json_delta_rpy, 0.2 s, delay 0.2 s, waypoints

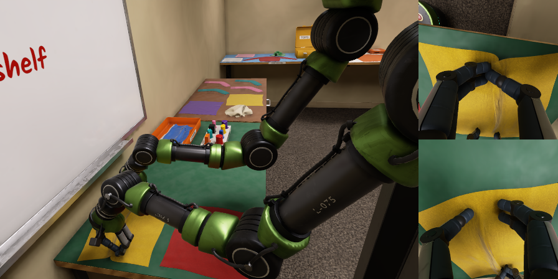R 679 -109 17, -2 0 -100, -100 4 2, 37, tips 0 -32 145, 12 22 146, -12 23 146. L 660 80 12, -2 0 -100, 100 5 -2, 0, tips 0 4 140, 12 -5 142, -12 -7 142. Base. Camera 264 516 614, 21 -87 -46, -98 -20 -6

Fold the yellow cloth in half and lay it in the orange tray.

{"right": {"position": {"x": -9.6, "y": 0.0, "z": -6.1}, "rotation": {"roll": -0.1, "pitch": 1.2, "yaw": 0.0}, "grip": 0.25, "thumb": {"thumb_x": 0.0, "thumb_y": 1.0, "thumb_z": 0.4}, "index": {"index_x": 0.0, "index_y": -6.0, "index_z": 0.1}, "middle": {"middle_x": 0.0, "middle_y": -6.0, "middle_z": 0.1}}, "left": {"position": {"x": -0.7, "y": -0.1, "z": -4.6}, "rotation": {"roll": 0.1, "pitch": 0.0, "yaw": 0.0}, "grip": 0.01, "thumb": {"thumb_x": 0.0, "thumb_y": 6.2, "thumb_z": 3.9}, "index": {"index_x": 0.0, "index_y": -4.2, "index_z": 3.2}, "middle": {"middle_x": 0.0, "middle_y": -3.1, "middle_z": 3.2}}, "base": {"forward": -0.3, "left": -0.4, "turn_left": 0.0}}
